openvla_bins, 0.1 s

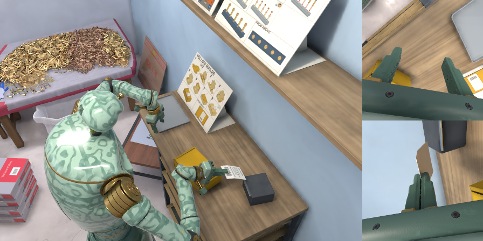R 197 233 1425, 92 1 39, -26 75 61, 0. L -116 27 1645, 15 63 76, 39 -74 54, 66. Base. Camera 1346, -4 -70 -71

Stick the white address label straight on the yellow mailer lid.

115 123 135 124 115 128 0 128 128 128 128 128 128 152 128 128 128
